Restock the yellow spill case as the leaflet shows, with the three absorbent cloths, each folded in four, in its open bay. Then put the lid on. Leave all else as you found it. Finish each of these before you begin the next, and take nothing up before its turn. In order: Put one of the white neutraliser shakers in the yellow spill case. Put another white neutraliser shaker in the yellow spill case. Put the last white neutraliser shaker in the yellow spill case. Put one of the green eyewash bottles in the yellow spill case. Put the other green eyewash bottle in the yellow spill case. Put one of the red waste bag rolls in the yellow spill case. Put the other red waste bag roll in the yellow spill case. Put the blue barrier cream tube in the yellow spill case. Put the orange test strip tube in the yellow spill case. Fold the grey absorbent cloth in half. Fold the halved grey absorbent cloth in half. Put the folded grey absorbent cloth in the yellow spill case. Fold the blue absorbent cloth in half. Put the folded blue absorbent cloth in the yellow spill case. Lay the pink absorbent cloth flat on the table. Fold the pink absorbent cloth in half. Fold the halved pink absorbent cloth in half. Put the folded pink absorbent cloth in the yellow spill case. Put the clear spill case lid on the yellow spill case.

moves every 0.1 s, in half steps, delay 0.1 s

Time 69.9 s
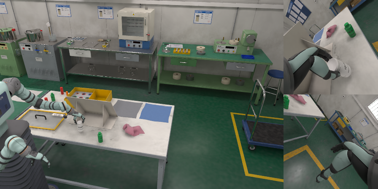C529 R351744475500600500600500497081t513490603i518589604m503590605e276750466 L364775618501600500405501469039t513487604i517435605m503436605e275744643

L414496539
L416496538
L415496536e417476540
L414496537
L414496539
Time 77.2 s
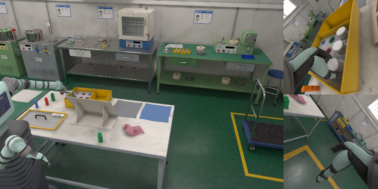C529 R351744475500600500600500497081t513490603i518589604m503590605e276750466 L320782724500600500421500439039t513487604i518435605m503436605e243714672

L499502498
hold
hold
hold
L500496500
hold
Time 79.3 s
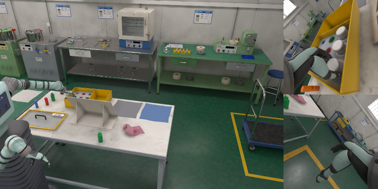C529 R351744475500600500600500497081t513490603i518589604m503590605e276750466 L320782724500600500421500439040t513488605i518435605m503436605e243714672

Lt500501500i500498500m500498500
Lt500502500i500497500m500497500
Lt500504500i500496500m500495500
Lt500503500
hold
hold
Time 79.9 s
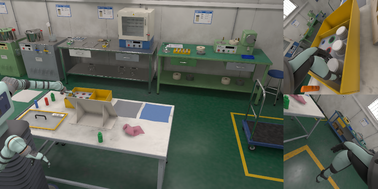C529 R351744475500600500600500497081t513490603i518589604m503590605e276750466 L320782724500600500421500439050t513492605i518430605m503430605e243714672

hold
hold
L498486496
L498474496
L496458497
L497446493t500498500i500502500m501502500
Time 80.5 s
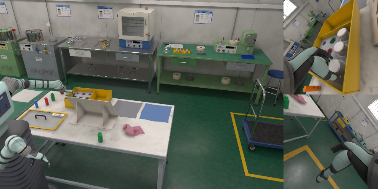C529 R351744475500600500600500497081t513490603i518589604m503590605e276750466 L320777724500600500421500439050t513492605i518430605m503429605e241711673

L491440471t500494500i499503500
L484442448t500498500i500501500
L481462434t500494500i500504500m500502500
L481486427t500501500i500499500m499500500
L480496421i500499500
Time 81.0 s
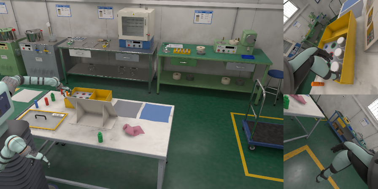C529 R351744475500600500600500497081t513490603i518589604m503590605e276750466 L316766710500600501421500439043t513488605i518433605m504432605e230705672

L481498418m500499500
L481500418
L483502417
L485508418
L485514418
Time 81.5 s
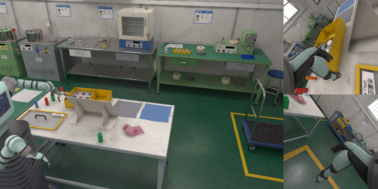C529 R351744475500600500600500497081t513490603i518589604m503590605e276750466 L311767688500600501421500439046t513490605i518431605m504431605e220709666

L486516420
L487514422t500499500i500501500
L489510421m500501500
L491506420t500498500i500502500m500502500
L500504418t500495500i500503500
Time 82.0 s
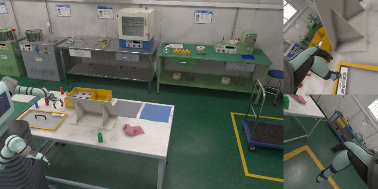C529 R351744475500600500600500497081t513490603i518589604m503590605e276750466 L308771666500600500421500439045t513489605i518432605m504432605e216719657

L512502414t500498500i500502500m500502500
L522500416t500497500i500502500
L529500422t500491498i500506499m500504499
L534500433498504501500t500499500i500501500m500501500
L539498442498510501500t500501500m500501500
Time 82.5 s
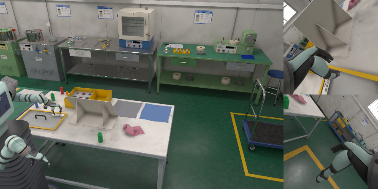C529 R351744475500600500600500497081t513490603i518589604m503590605e276750466 L315772644500600500420500439033t513482604i518437605m504435605e224734648

L545496450500516500500
L549496454500520500500
L556494455497520499500
L562494457497520499500e571520504
L569494458500520500500e578516505
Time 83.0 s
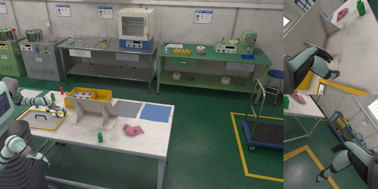C529 R351744475500600500600500497081t513490603i518589604m503590605e276750466 L330772631500600500411500454038t513485604i518435605m504435605e241741648

L572492461500520500500
L575492462499520498500
L577492461499520498500
L578492460499520498500
L579492462499520498500
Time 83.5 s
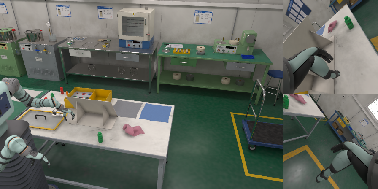C529 R351745475500600500600500497081t513490603i518589604m503590605e276750466 L351771621500600500404500472038t513486604i518435605m504435605e264744646

L578492463500520500500
L576492464500520500500
L573494463499518498500
L572494461499516498500
L576496459499510498500
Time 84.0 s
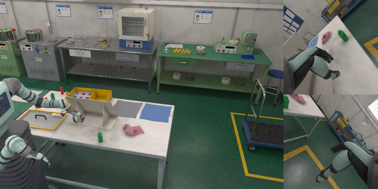C529 R351745475500600500600500497081t513490603i518589604m503590605e276750466 L373770610499600500401499490038t513486604i518435605m504435605e286741641

L579498457
L584500453
L589500450
L590500452
L585502455
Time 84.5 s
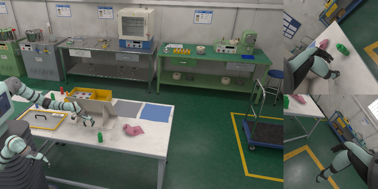C529 R351745475500600500600500497081t513490603i518589604m503590605e276750466 L398770598499600500400499491038t513486604i518435605m504435605e308734627

L577504461
L568506465
L551508473
L533512482
L516522492
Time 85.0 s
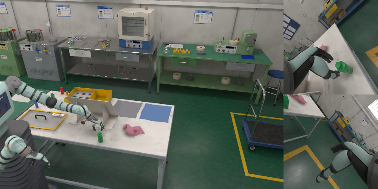C529 R351745475500600500600500497081t513490603i518589604m503590605e276750466 L415773589499600500400499491038t513486604i518435605m504435605e323723613

L504532498
L498534501
L496530502
L496518502
hold
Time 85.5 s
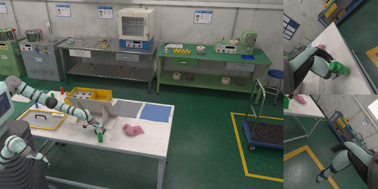C529 R351745475500600500600500497081t513490603i518589604m503590605e276750466 L416782589500600500400500491038t513486604i518435605m504435605e324722609

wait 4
L496496502
hold
L496498502
hold
hold
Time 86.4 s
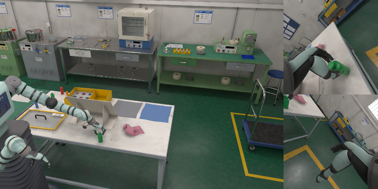C529 R351745475500600500600500497081t513490603i518589604m503590605e276750466 L416782589500600500400500491038t513486604i518435605m504435605e323722609

hold
L498492501t500499500i500501500
L498488501t500494499i500504499m500501500
Lt500498500i500502500m500502500
Lt500496500i500505500m500504500
Lt500497500m500504500
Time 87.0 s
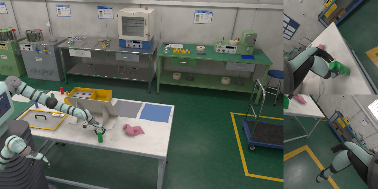C529 R351745475500600500600500497081t513490603i518589604m503590605e276750466 L416781589500600500400500491033t513482604i518438605m504437605e323722610

Li500505500m500504500
Lt500497500i500505500m500504500
Lt500497500i500505500m500504500
Li500505500m500504500
Lt500497500i500505500m500504500
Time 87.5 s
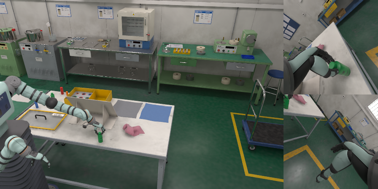C529 R351745475500600500600500497081t513490603i518589604m503590605e276750466 L416781589500600500400500491022t513478604i518445605m504443605e323722610

Lt500497500i500505500m500504500
Lt500501500i500500499m500504500
Li500499499m500504500
Lm500504500
Lt500496500i500502500m499500500
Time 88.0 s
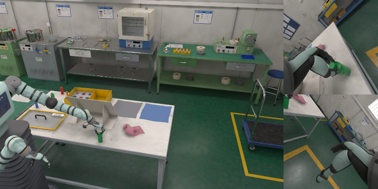C529 R351745475500600500600500497081t513490603i518589604m503590605e276750466 L416781589500600500400500491020t513479604i518446605m504448605e323722610

Lt500488498i499507499m500501499
Lt501481495i499511497m500503498
Lt501481494i499511496m501506497
Lt502482494i500513496m501508497
Lt501485496i500511497m500507498
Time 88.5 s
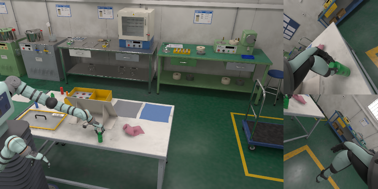C529 R351745475500600500600500497081t513490603i518589604m503590605e276750466 L416781589500600500400500491015t513475604i518448605m504447605e323722610

Lt501488496i500508497m500506498
hold
L496494502i499507497
L496484500i499507498
L494470501
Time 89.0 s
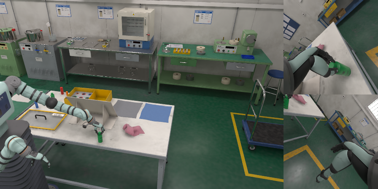C529 R351745475500600500600500497081t513490603i518589604m503590605e276750466 L416780589500600500400500491015t513476604i518449605m503448605e323723610

L490460503
L486452502t501487496i499508497e495504527
L479452501500502500500t501485496i499509497m501506498e491506528
L474454501500504500500t501483495i499510496m501507497
L469454499500504500500t501482494i499511496
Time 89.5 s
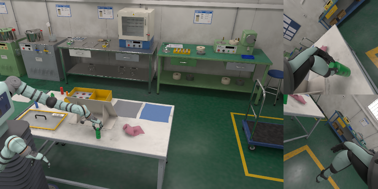C529 R351744475500600500600500497081t513490603i518589604m503590605e276750466 L412768589500600500400500492015t513476604i518449605m504447605e320725617

L462458496500504500500
L454460493498504501500
L450460493498504501500
L444462489500504500500
L436466486501504502500
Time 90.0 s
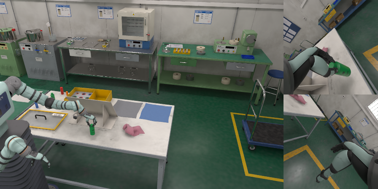C529 R351745475500600500600500497081t513490603i518589604m503590605e276750466 L399758587501600500400501496015t513476604i518449605m504447605e313732623

L430468485501504502500
L425472483
L420476481501504502500
L414478479499504503500
L406480476498504501500e457532494
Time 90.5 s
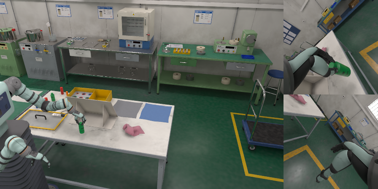C529 R351745475500600500600500497081t513490603i518589604m503590605e276750466 L378751582501600500400501500015t513475604i518449605m504447605e302741623

L402484476500504500500
L406490476501504502500
L416492478
L434496483499502503500
L454498487
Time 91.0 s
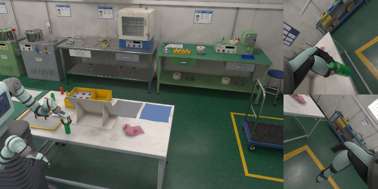C529 R351745475500600500600500497081t513490603i518589604m503590605e276750466 L355749576501600500400501503015t513475604i518449605m504447605e289749619

L474498492
hold
hold
hold
hold
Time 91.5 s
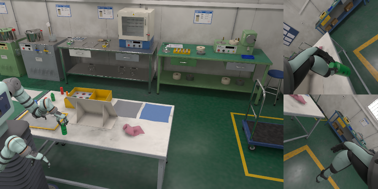C529 R351745475500600500600500497081t513490603i518589604m503590605e276750466 L352749575500600499400500503015t513475604i518449605m504447605e287750617

hold
B502499499
Lt502482494m500508496 B508497498
B517494496
B525490493
B533487491
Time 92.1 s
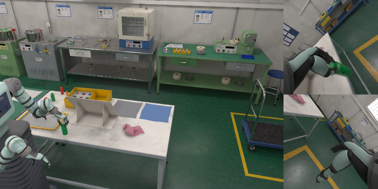C529 R354744472500600500600500496081t513490603i518589604m503590605e282750462 L356748573501600499400501504014t513476604i518449605m503448605e294750614

B541484489
B547481488
B552479486
B557477485
B560476484
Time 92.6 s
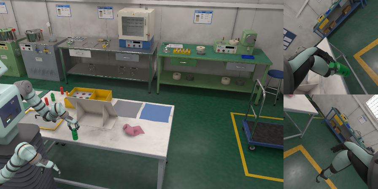C529 R377744456500600500600500491081t513490603i518589604m503590605e304750449 L383749556500600499400500508014t513476604i518449605m503448605e324750600

B561475484
B562475483
B562475483
B560476484
B557477485
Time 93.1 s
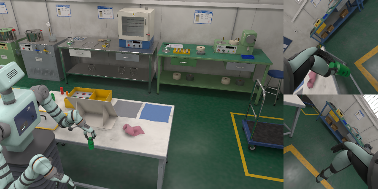C529 R405745432499600500599501485081t513490603i518589604m503590605e331750430 L418749532500600500401500515014t513476604i518449605m503448605e361750579

B553479486
B547481487
B541484489
B534487491
B527490493
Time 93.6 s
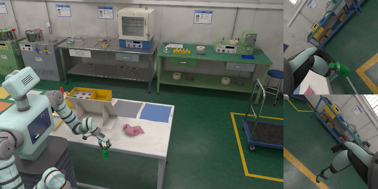C529 R425745413499600500598501480081t513490603i518589604m503590605e350750416 L443749511500600500402500520014t513476604i518449605m503448605e387750563

B519493495
B510496498
B504499499
B504500500
B509500500
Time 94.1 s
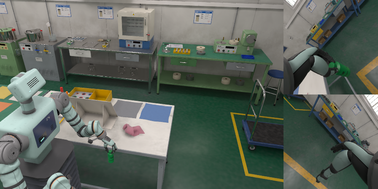C529 R430745408500600500598500479081t513490603i518589604m503590605e355750413 L449749506500600500402500521014t513476604i518449605m503448605e393750559

B516499501
B522499501
B527499501
B532498501
B537498501
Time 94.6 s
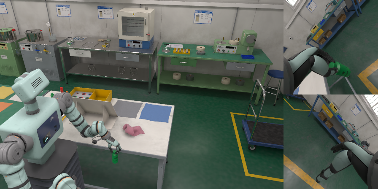C529 R442745405500600500598500479081t513490603i518589604m503590605e368750409 L460749504500600500402500521014t513476604i518449605m503448605e406750556

B541498501
B546498501
B550498501
B554498501
B557497502
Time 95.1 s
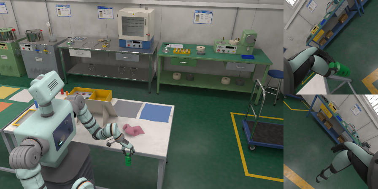C529 R466744399500600500598500479081t513490603i518589604m503590605e394750403 L484749498500600499402500520014t513476604i518449605m503448605e431750550

B560497502
B563497502
B565497502
B567497502
B569497501
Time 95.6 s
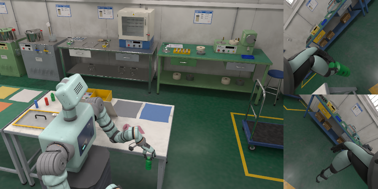C529 R501745391500600500598500480081t513490603i518589604m503590605e429750394 L518749490500600499402500520014t513476604i518449605m503448605e465750541

B570497501
B570497502
B571497502
B571497502
B569497502
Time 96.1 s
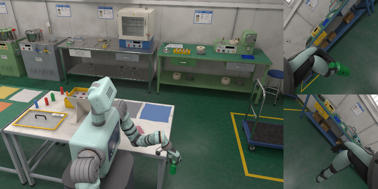C529 R540745382500600500598500481081t513490603i518589604m503590605e468750384 L557749481500600499402500519014t513476604i518449605m503448605e503750532

B568497502
B567497502
B565497502
B563497502
B560497501
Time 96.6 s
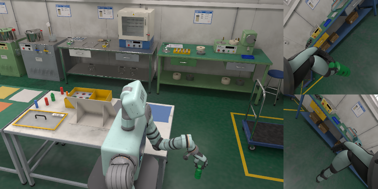C529 R577745374500600500598500481081t513490603i518589604m503590605e504750376 L593749473500600499402500518014t513476604i518449605m503448605e538750524

B557497501
B554498502
B550498502
B545498501
B541498501
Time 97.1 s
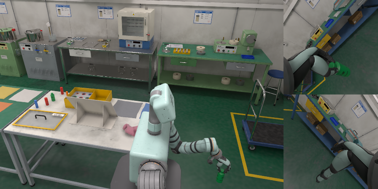C529 R607745367499600500598501482081t513490603i518589604m503590605e533750369 L622749466500600499402500518014t513476604i518449605m503448605e566750517

B536498501
B531499501
B527499501
B521499500
B516499500
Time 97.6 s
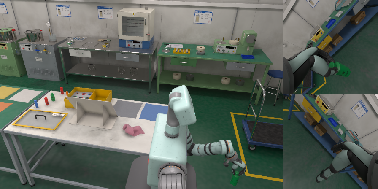C529 R625745364500600500598501482081t513490603i518589604m503590605e549750365 L640749463500600499401500517014t513476604i518449605m503448605e582750514

B510499500
B505500500
B503500502
B506500508
B511500514
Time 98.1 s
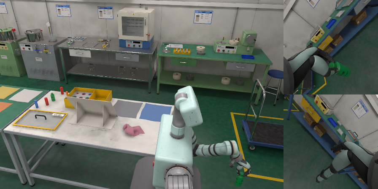C529 R629744363500600500599500483081t513490603i518589604m503590605e554750365 L643749462500600499401500517014t513476604i518449605m503448605e585750513

B516501521
B522501527
B527501534
B532501540
Lt501483495i499511496m501507498 B537501545
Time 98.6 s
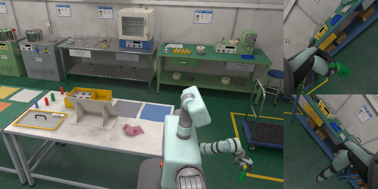C529 R649745371500600500600500493081t513490603i518589604m503590605e577750365 L653749471500600500400500506014t513476604i518449605m503448605e591750517

B541501551
B545502556
B549503561
B552503565
B555504569
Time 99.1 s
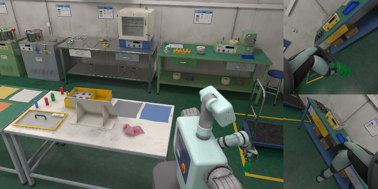C529 R687745394500600500599500514081t513490603i518589604m503590605e620750374 L670749493500600500401500485015t513476604i518450605m504448605e600750524

B558504572
B561504576
B562504578
B564505580
B565505581
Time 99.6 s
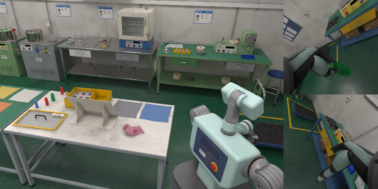C529 R730745438499600500591500542081t513490603i518589604m503590605e672750399 L685749527500600500410500457015t513476604i518450605m504448605e609750537

B566505582
B566505582
B566505582
B565505581
B564505580
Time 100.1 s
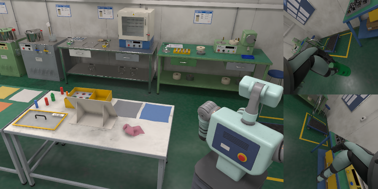C529 R760745498499600500573501569081t513490603i518589604m503590605e717750443 L690749569500600500428500431015t513476604i518450605m504448605e613750554

B562505578
B560504575
B558504572
B556504569
B553503565
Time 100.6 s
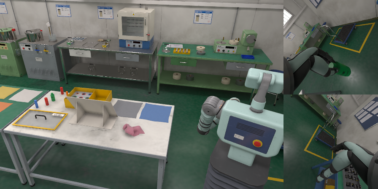C529 R770745559500600500550501587081t513490603i518589604m503590605e744750493 L681749606500600500451500413015t513476604i518450605m504448605e613750569

B549502561
B545502557
B541502551
B536502545
B532502540
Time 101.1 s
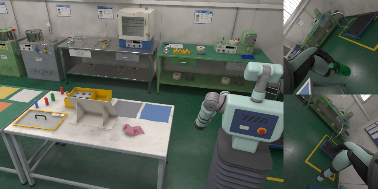C529 R765745605500600499529501596081t513490603i518589604m503590605e754750533 L669749632500600500471500404015t513476604i518450605m504448605e610750580

B527501534
B522500528
B517500521
B512500514
Lt502482494m500508496 B506500508
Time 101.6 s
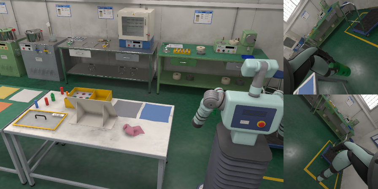C529 R759745628500600499518501598081t513490603i518589604m503590605e756750552 L660749644501600500482500402015t513476604i518450605m504448605e608750585

B503500503
B506500500
B513500500
B521500500
B529500501
